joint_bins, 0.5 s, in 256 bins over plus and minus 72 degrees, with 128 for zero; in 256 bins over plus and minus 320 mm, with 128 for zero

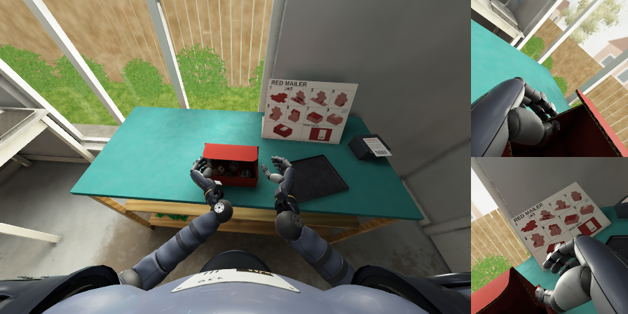R joints -12 27 -38 132 -57 -57 135, 450 -125 977, 81 49 -33, 57 -80 20, 31, tips 15 24 125, 21 69 126, 4 70 125, -13 70 122, -28 71 110. L joints 2 13 -49 106 -76 -80 166, 499 118 940, 98 -15 -10, -15 -99 -4, 0, tips 15 -40 124, 22 -54 125, 4 -55 125, -13 -52 122, -27 -52 109. Torso joints 744. Base. Head 0 53. Camera 123 0 1448, 61 0 -80, 0 -100 0

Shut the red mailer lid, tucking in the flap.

185 132 130 144 225 69 57 187 128 120 128 128 136 128 128 136 128 128 136 128 128 135 128 128 128 128 128 128 128 128 0 128 128 128 128 128 128 128 128 128 128 128 128 128 128 128 128 128 128 128 128 128
